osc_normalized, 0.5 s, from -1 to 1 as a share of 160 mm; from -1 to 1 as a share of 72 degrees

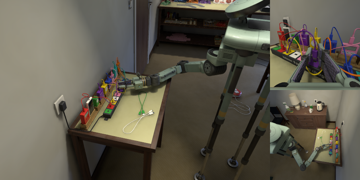R 788 270 75, 80 60 -5, 60 -80 1, 18. Base. Camera 200 1275 872, 35 -73 -58, -90 -43 0

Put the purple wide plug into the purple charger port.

[0.002, 0.009, -0.074, 0.000, 0.000, 0.000, 1.00, 0.000, 0.000, 0.000]
